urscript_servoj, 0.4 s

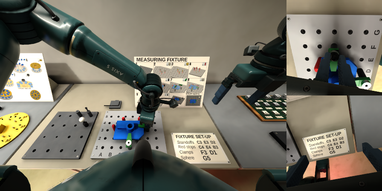R joints 111 75 -86 125 -71 107 -127, 332 -306 242, 0 0 -100, 0 -100 0, 110. L joints 121 2 -122 111 -67 54 169, 335 -21 93, 1 1 -100, -98 22 -1, 17. Torso joints 396. Base. Head 0 44. Camera 111 0 477, 72 0 -69, 0 -100 0
servoj([1.9452, 1.3010, -1.5061, 2.1744, -1.2428, 1.8589, -2.2180]) # right
rq_move(0) # right
servoj([2.1173, 0.0334, -2.1315, 1.9336, -1.1612, 0.9466, 2.9549]) # left
rq_move(217) # left
set_torso([0.396])
set_base([0.000, 0.000, 0.0000])
set_head([-0.0003, 0.7671])

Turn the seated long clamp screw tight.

servoj([2.1176, 0.0352, -2.1298, 1.9307, -1.1588, 0.9501, 2.9509]) # left
rq_move(255) # left
